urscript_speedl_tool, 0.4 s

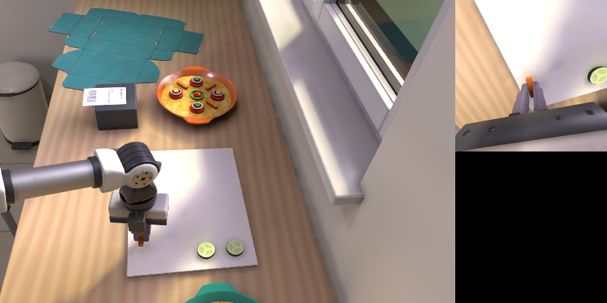R -111 773 489, -1 100 0, 100 1 1, 10. Base. Camera 815, 7 71 70, 100 -10 0

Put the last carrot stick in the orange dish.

speedl(in_tool([0.197, 0.022, -0.076, 0.00, -0.01, 0.34]), a=5)
rq_move(237)
set_base([0.000, 0.000, 0.000])
